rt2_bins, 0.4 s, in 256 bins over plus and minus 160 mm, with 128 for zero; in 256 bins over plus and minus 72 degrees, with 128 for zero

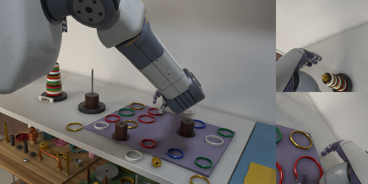R 670 -350 33, 20 19 -96, 82 51 27, 88, tips 51 11 103, 21 95 125, 4 132 119, -15 127 112, -33 115 95. L 640 110 338, 0 0 -100, -100 0 0, 96, tips 15 12 123, 21 -106 124, 4 -106 125, -13 -107 122, -28 -104 102. Base. Camera -427 -375 468, 94 11 -32, 14 -99 7

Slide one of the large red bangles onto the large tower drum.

0 128 128 115 128 128 128 22 128 128 128 128 128 128 128 128 128 128 128 128 128 128 128 128 128 128 128 128 128 0 128 128 128 128 128 128 128 128 128 128 128 128 128 128 128 128 128 128
